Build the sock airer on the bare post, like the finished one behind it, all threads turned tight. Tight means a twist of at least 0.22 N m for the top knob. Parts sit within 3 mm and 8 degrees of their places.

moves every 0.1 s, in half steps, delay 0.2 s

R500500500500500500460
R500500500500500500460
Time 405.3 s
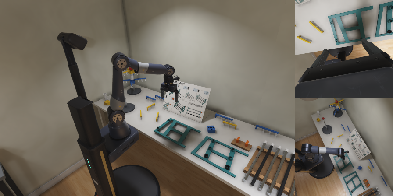C529 R525671538499600500578500438110e451581512

R498500499500500500460
hold
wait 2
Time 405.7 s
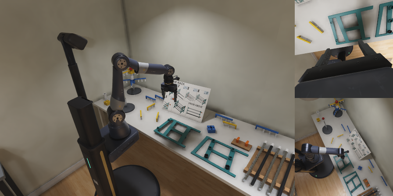C529 R525671538499600500578500438081e451581512

hold
R501498498
hold
hold
hold
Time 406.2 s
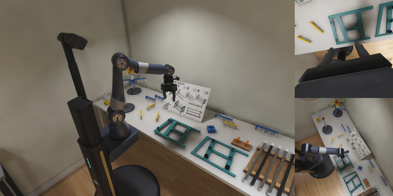C529 R525671538499600500578500438068e451581512

B500497500
B501489500
B502478500
B504467500
B505458500
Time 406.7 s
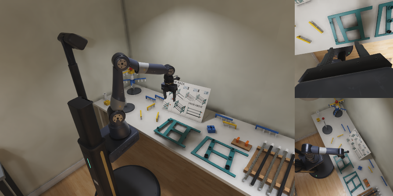C529 R527670536500600500578500438068e455581509

B505450501
B505444501
B506438501
B507435500
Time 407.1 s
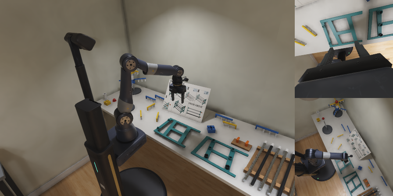C529 R544670526499600500578500438068e473581498

B507434500
R500500500 B506436500
B506440501
B505445501
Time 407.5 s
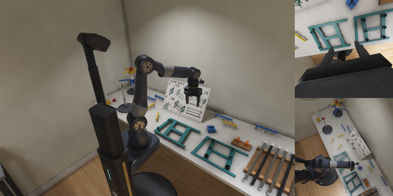C529 R568671510499600500578500438068e498581482

B505451500
B504459500
B503468500
B502478500
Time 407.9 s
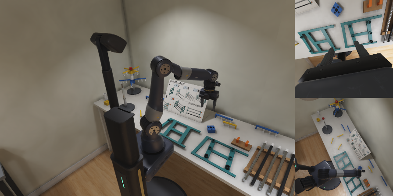C529 R588671498499600500578501438068e516581470

B501489500
hold
hold
hold
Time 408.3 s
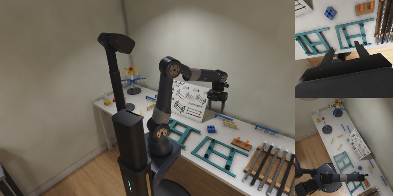C529 R595671493499600500578501438068e521581467

hold
R502502501500498500500
R507512509503484497500
R515526518508468494500
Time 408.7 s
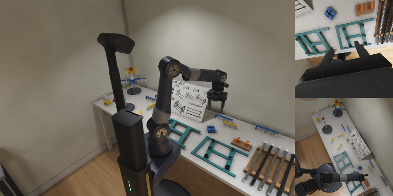C529 R595671493499600500579500438068e522581467

R523542530515450493500
R530556540520434492500
R533560546522428493500
R533562546523426495500
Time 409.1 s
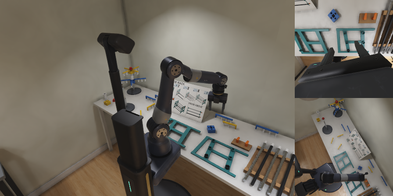C529 R599678499502600509593501464068e528583469

R531560545523424500500
R527560544522424504500
R525560543523424506500
R524560540523426508500
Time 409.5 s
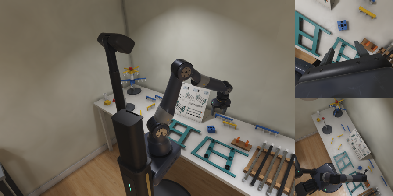C529 R606692509494597525598501520068e544591473

R525560538519426511500
R523560538518426515500
R523562538515424518500
R522560533512426519500
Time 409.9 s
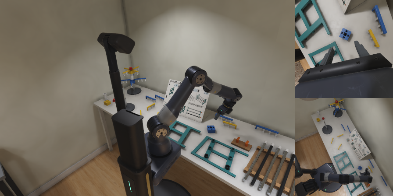C529 R612705518469590530571501570068e565609480

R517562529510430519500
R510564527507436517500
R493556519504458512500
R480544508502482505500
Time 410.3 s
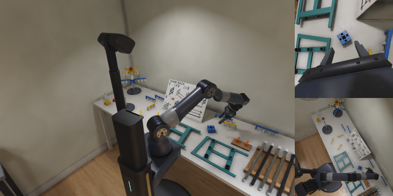C529 R617719525443581513523500597068e579638492

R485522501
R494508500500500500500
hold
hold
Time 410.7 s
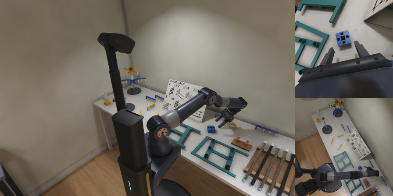C529 R614727527439579506509500600068e580644494

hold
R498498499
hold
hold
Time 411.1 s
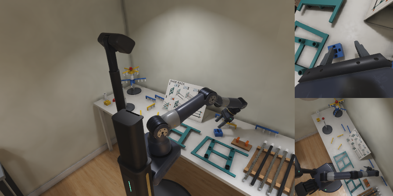C529 R614727527439579506509500600068e580643494

R508498488
R519496475
R531496460500498500500
R538496452
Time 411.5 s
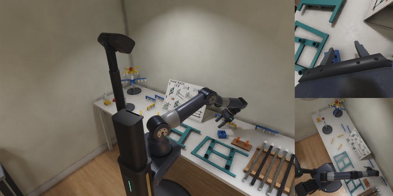C529 R615727525439579506509500600068e581645493

R534496459
R521496471
R510498484
hold
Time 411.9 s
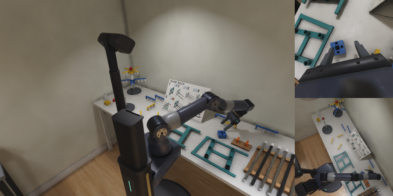C529 R623727517438579506509500600068e584650488

hold
R498498499499500502500
hold
hold
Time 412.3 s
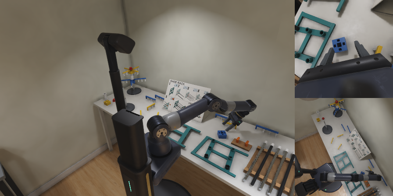C529 R624727516438579505508500600068e585651488

hold
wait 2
R496496499
hold
hold
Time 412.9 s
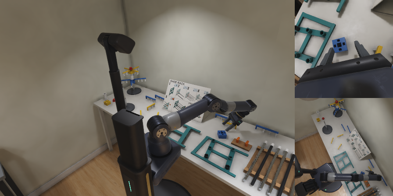C529 R624727516438578505508500600068e585651488

hold
R499498504499518496500
R499498508499538491500
R500496513498556489500
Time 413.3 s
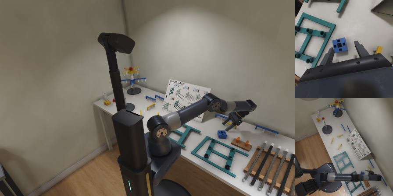C529 R624727516439579508514500599068e584649487

R500498517496568488500
R501496515494572487500
R504496512492574487500
R504496512491572488500
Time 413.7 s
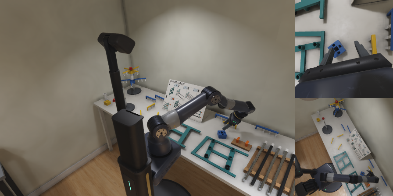C529 R624726519456584531559501581068e580632482

R504496512490572492500
R503496510489572494500
R503496510491574495500
R504496508491574497500
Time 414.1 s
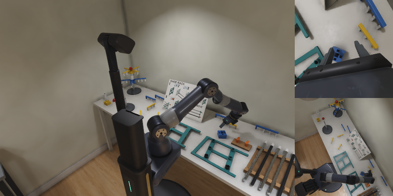C529 R625726522483589541593501537068e573619480

R504494506492576499500
R502494505494574500500
R501496504494572500500
R501496504496574501500
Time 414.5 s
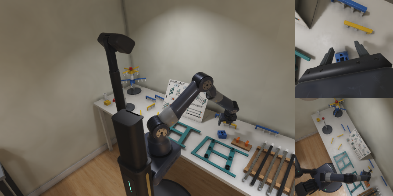C529 R626725523507592538598500481068e566610482

R501496504497574501500
R501496504499574502500
R501494504499570502500
R499496502502568501500
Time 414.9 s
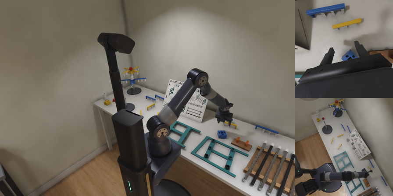C529 R626725524525593526574500432068e560606486

R497496501503568499500
R497496501501566498500
R498496499501566498500
R498496499501568496500
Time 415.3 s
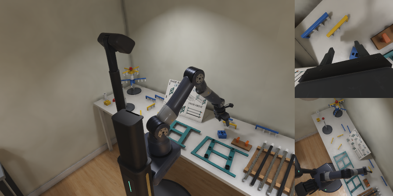C529 R626724525535593511531500405068e557606492

R496494499502572494500
R496494501500574494500
R494496498498576493500
R494496498497576490500
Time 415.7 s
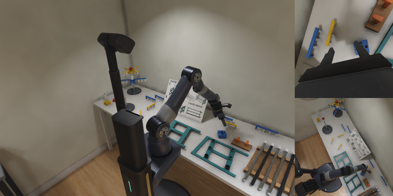C529 R625723525539592491479500402068e555607498

R492494497497574490500
R492494499494574492500
R490494499491576490500
R487496500490574492500
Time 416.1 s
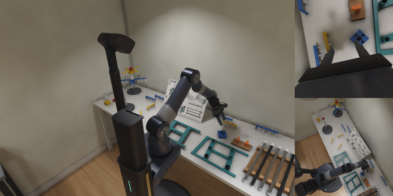C529 R624722525533588466429500429068e556614505

R485494499489572494500
R486496497487572495500
R483502494486572497500
R483512488487564500500
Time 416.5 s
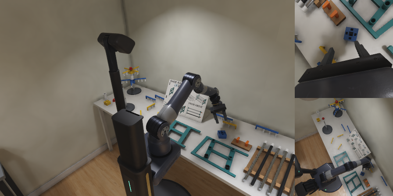C529 R622721525512583445402500478068e561626512

R487522478492542499500
R492528476496518499500
R495516483498506499500
hold
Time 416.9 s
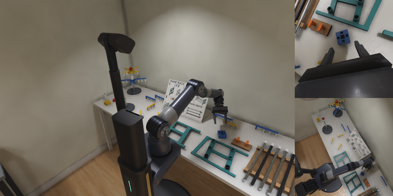C529 R619726522493579439401500511068e566636513

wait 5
R501500498
hold
hold
hold
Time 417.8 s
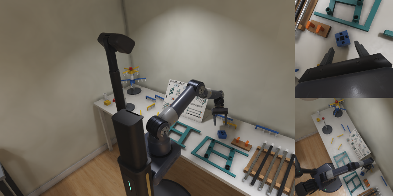C529 R619726521493579439401500512068e566636513

R502510488
R504520478501500503500
R501528473
R499530474
R495534471
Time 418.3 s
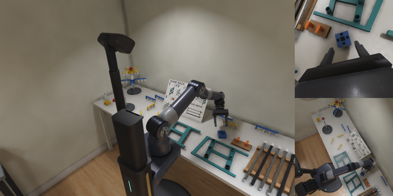C529 R620730518492579439401499512068e568637511

R496536469
R495534471
R496530475
R498516487
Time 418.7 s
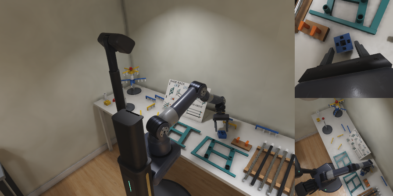C529 R619737512492579439401499512068e570639509

hold
hold
R498498499500500500460
R498498499500500500460
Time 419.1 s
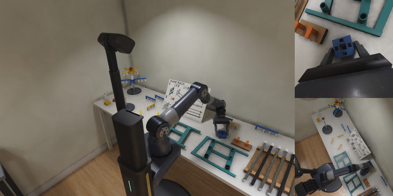C529 R619741510492579439401499512068e570639509

R498498499500500500460
R500498500500500500460
R500498500500500500490
R498498499500500500490
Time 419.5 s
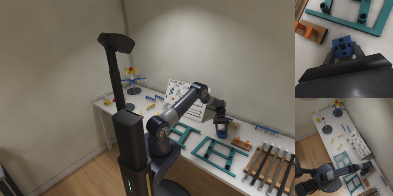C529 R619741510492579439401499512053e570639509

R499498497501500498490
hold
hold
hold
